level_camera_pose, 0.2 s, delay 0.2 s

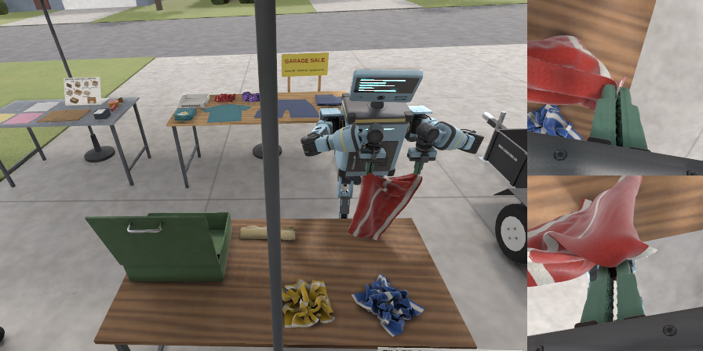R 464 867 1274, 0 100 0, -100 0 3, 6. L 688 866 1266, 0 100 0, 100 0 -5, 2. Base. Camera 1265, -3 56 83, 100 5 0
R616717569500600500400500503006 L672717566500600500600500495002 B500500500

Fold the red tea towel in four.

R616716569500600499400500503004 L672715567500600500600500495000
